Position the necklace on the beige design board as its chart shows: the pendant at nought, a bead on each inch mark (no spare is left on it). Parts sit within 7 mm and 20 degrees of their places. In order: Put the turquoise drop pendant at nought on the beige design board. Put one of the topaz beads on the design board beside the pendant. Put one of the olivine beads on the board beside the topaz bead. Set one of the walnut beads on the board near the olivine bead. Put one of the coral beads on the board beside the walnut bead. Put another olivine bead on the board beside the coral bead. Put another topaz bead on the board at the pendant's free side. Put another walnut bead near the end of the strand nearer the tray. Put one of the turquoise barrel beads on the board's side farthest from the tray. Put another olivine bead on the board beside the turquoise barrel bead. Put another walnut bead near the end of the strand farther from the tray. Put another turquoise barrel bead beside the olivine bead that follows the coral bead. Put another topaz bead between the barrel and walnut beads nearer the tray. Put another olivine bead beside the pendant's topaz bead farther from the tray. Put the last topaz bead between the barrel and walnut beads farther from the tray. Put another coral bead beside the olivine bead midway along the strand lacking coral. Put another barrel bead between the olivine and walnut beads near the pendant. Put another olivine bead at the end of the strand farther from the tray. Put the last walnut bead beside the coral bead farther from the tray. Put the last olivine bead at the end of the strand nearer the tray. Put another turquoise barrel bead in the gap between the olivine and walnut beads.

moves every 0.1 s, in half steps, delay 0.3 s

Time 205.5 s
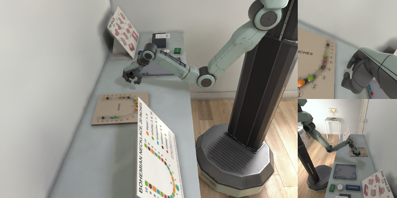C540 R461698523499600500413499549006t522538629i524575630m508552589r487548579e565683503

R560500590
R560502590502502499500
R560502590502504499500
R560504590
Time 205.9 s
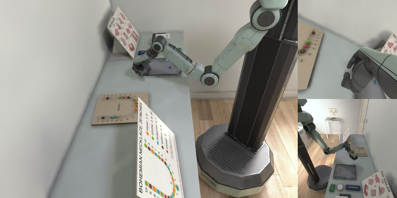C540 R475698544500600500413500550006t522538629i524575630m508552589r487548579e573687510

R560506590500502500500
R560504590500502500500
R561504587
R561506587502502499500
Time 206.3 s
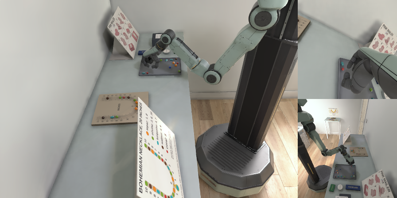C540 R489698564500600500414500551006t522538629i524575630m508552589r487548579e580688518

R560508590
R558506587500502500500
R552506576500504500500
R543506563
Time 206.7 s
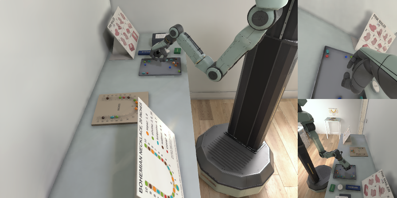C540 R503700584500600500415500552006t522538629i524575630m508552589r487548579e585689525

R531504544
R518502527
R507500512
R502500503
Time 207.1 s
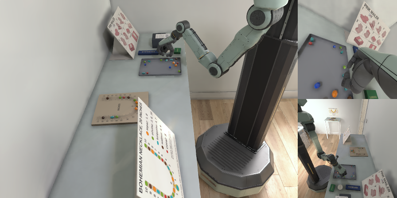C540 R514701601500600500416500554006t522538629i524575630m508552589r487548579e589687532

hold
hold
hold
R497518492
R493536488
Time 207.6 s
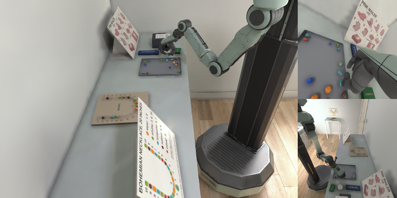C540 R517702605500600500416500554006t522538629i524575630m508552589r487548579e590687533

R494540489
R498536494t500501500i500498500
R499526498t500504500i501495500
R500516500
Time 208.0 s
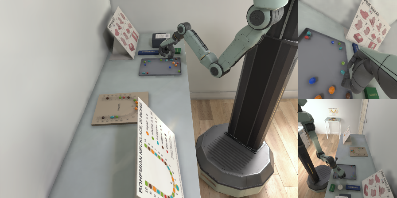C540 R516707603501600500416501554006t522538629i524575630m508552589r487548579e591688531

R502508499t500504500i501495500
R502502499t500503500i500495500
Rt500498500i499500500
Rt500500498i500498498m500500499r500500499
